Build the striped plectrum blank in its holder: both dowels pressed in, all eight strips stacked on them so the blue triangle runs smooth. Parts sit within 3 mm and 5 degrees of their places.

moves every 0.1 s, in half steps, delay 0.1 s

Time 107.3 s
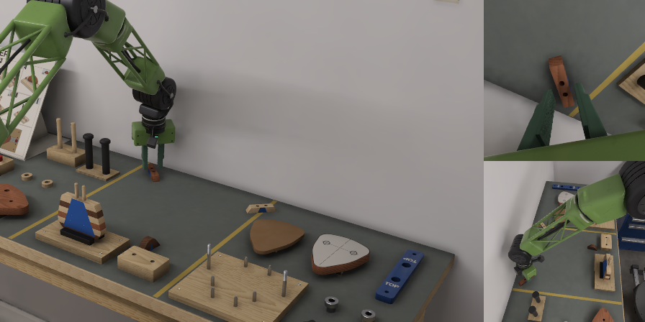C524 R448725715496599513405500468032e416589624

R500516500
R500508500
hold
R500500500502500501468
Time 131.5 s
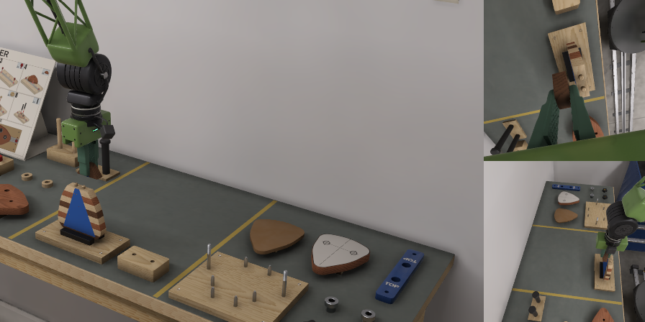C524 R422688625500600500449500414017e395528568

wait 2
R488502483
R476504468
R476502468
R485504480
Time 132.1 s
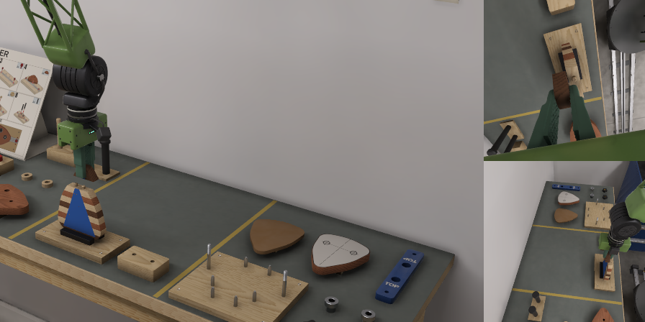C524 R420688622500600500449500414017e394527566

R494508490
R497510496
R499514502
R499518502
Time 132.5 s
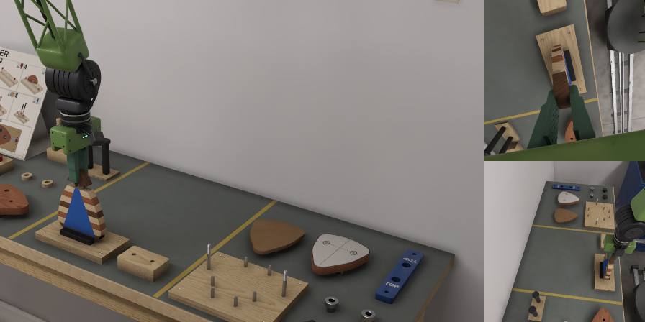C524 R418689619500600500449500414017e394526566

R500516500
R500512500
hold
R500504500
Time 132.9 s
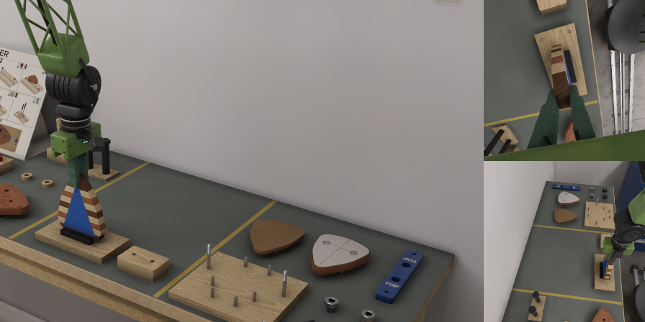C524 R418692619500600500449500414017e395528569

hold
hold
R500504500500500500514
hold
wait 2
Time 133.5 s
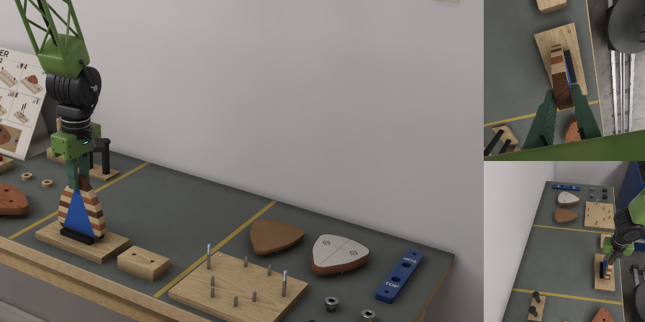C524 R418693619500600500449500414031e395528569

hold
hold
R500482500500500500516
R500460500
R498434499
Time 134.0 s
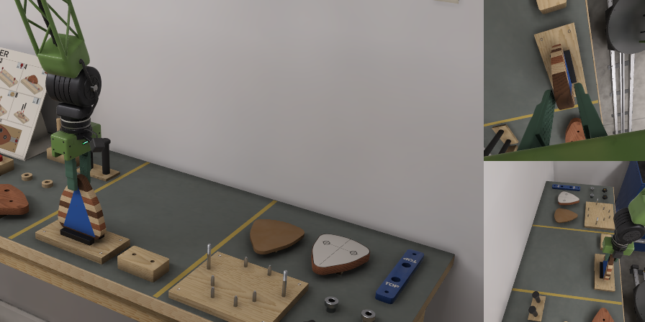C524 R418692619500600500449500414034e394527568

R500418500
R501414498
R500418500
R500436500
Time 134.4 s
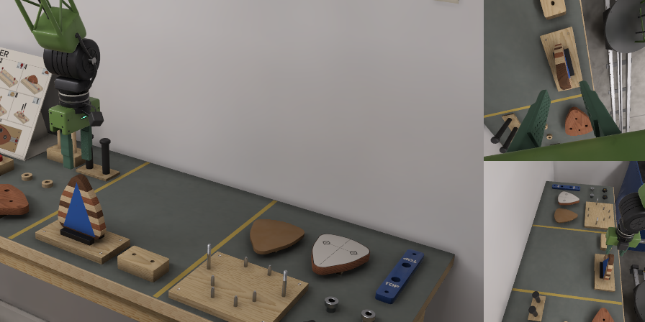C524 R418676619500600500449500414048e389520556

R500456500
R500480500
hold
hold
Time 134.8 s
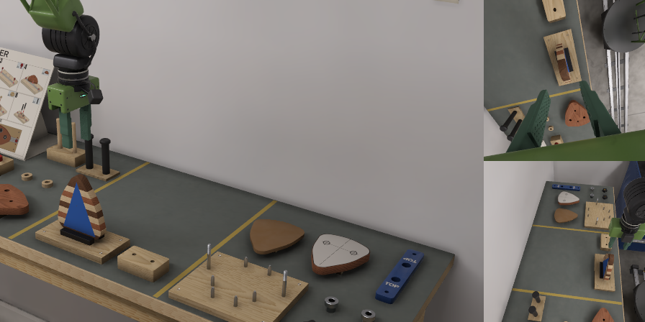C524 R418666619500600500449500414048e386516549

R502500501
hold
hold
hold
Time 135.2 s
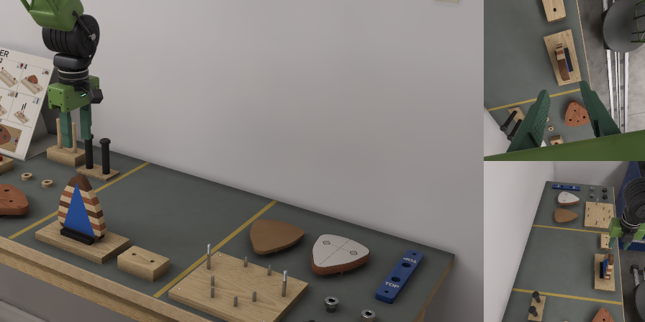C524 R418665619500600500449500414048e386516549

hold
hold
hold
hold
